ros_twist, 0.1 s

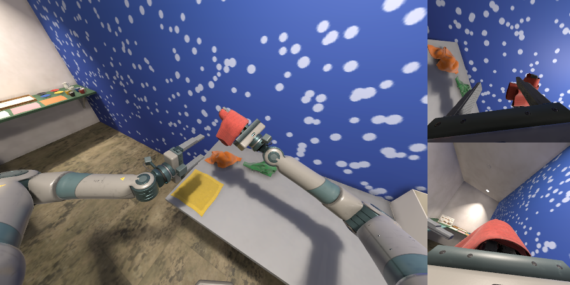R 668 -7 570, 54 74 41, 68 -67 31, 6. L 592 85 437, 82 -57 -8, 7 -5 100, 100. Base. Head 3 40. Camera 141 5 852, 76 4 -65, 5 -100 0

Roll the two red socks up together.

right_twist: {linear: {x: 0.030, y: 0.005, z: -0.051}, angular: {x: 0.26, y: 0.53, z: 0.25}}
right_gripper: {position: 0.005}
left_twist: {linear: {x: 0.000, y: 0.000, z: 0.000}, angular: {x: 0.00, y: 0.00, z: 0.00}}
left_gripper: {position: 0.100}
cmd_vel: {linear: {x: 0.000, y: 0.000}, angular: {z: 0.00}}
head: {pan: 0.00, tilt: 0.00}
